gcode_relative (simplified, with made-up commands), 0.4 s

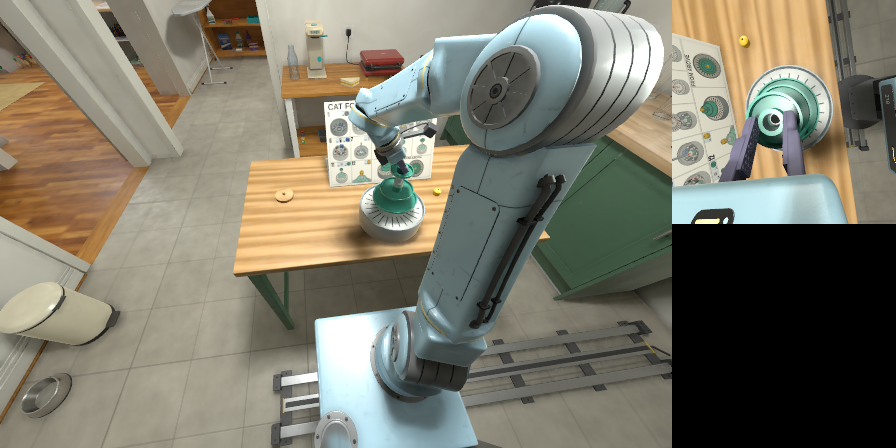R 477 -69 1097, 0 -57 -82, -100 0 0, 28. Base. Camera 13 176 1491, 60 -7 -80, -12 -99 0

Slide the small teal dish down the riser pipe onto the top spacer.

G91 G1 X-0.6 Y-0.2 Z-7.3 A0.0 B0.0 C0.0 S19.0
